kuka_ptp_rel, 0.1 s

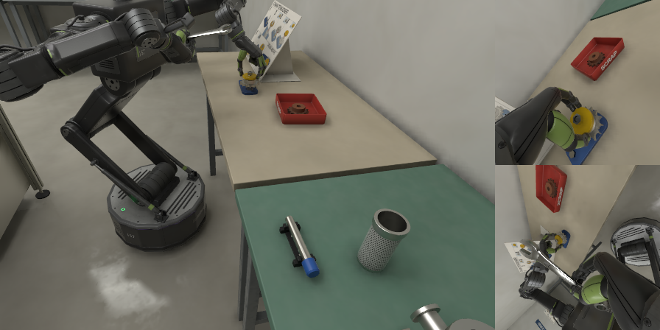R joints 85 77 -67 120 -34 63 -73, 343 -132 1103, -24 96 15, 27 21 -94, 1, tips 15 38 124, 24 54 126, 7 54 125, -10 43 55, -22 42 50. L joints 107 43 -102 124 63 -82 91, 457 132 924, 0 0 -100, -99 -11 1, 51, tips 15 -13 124, 24 -79 125, 6 -79 125, -10 -42 56, -22 -42 50. Torso joints 326. Base. Camera 793 -919 1325, -23 75 -61, 94 33 4

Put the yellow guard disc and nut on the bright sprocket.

R: PTP_REL {A1 0.02, A2 -0.01, A3 0.02, A4 -0.05, A5 0.02, A6 0.05, A7 0.01}
R: GRIP(0.0)
L: GRIP(35.8)
